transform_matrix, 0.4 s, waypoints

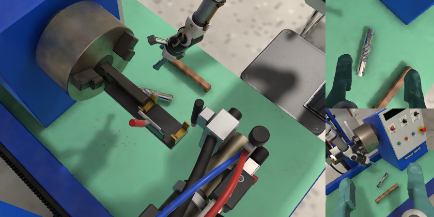R 345 -62 540, 41 91 -7, 89 -41 -18, 72. L 405 537 263, 44 23 -87, 46 -89 0, 72. Camera -41 1028 1304, 27 -31 -91, -73 -68 1
right matrix: 0.195 0.893 0.406 0.345 -0.010 -0.412 0.911 -0.062 0.981 -0.182 -0.071 0.540; gripper: 0.072
left matrix: 0.773 0.456 0.441 0.405 0.396 -0.890 0.226 0.537 0.496 0.000 -0.868 0.263; gripper: 0.072

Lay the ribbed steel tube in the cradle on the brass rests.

right matrix: 0.194 0.893 0.406 0.345 -0.010 -0.412 0.911 -0.062 0.981 -0.181 -0.071 0.503
left matrix: 0.773 0.456 0.441 0.405 0.396 -0.890 0.226 0.538 0.496 0.000 -0.868 0.225
